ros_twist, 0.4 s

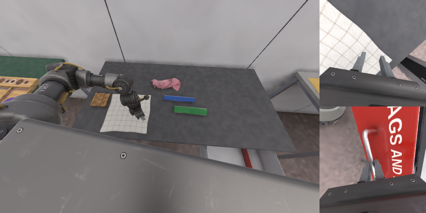R -12 -539 685, 76 12 -63, 63 9 77, 12. L 386 192 872, 2 -17 -99, -78 -61 9, 40. Base. Head 12 60. Camera 115 15 1524, 49 10 -87, 21 -98 0

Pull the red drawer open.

right_twist: {linear: {x: -0.043, y: -0.006, z: 0.000}, angular: {x: 0.00, y: 0.00, z: 0.00}}
right_gripper: {position: 0.000}
left_twist: {linear: {x: 0.000, y: 0.000, z: 0.000}, angular: {x: 0.00, y: 0.00, z: 0.00}}
left_gripper: {position: 0.040}
cmd_vel: {linear: {x: 0.000, y: 0.000}, angular: {z: 0.000}}
head: {pan: 0.00, tilt: 0.00}
